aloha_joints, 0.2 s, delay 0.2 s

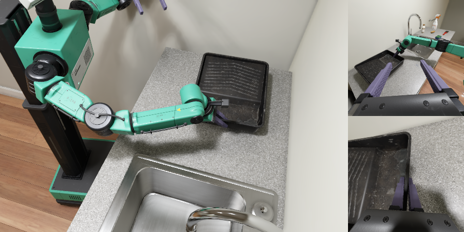R joints 76 32 -63 50 -107 59 27, 696 -162 956, 58 23 -78, -14 -92 -37, 10. L joints 63 63 -16 112 -67 76 -9, 400 100 1251, 45 -79 -41, -86 -51 4, 80. Torso joints 725. Camera 560 -836 1782, -5 64 -77, 100 9 1
[1.092, 1.098, -0.277, 1.948, -1.176, 1.320, -0.150, 1.00, 1.328, 0.563, -1.092, 0.877, -1.859, 1.023, 0.479, 0.12, 0.725]

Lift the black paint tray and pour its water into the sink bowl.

[1.092, 1.098, -0.277, 1.949, -1.176, 1.320, -0.149, 1.00, 1.320, 0.660, -1.076, 1.001, -1.844, 1.047, 0.540, 0.06, 0.725]
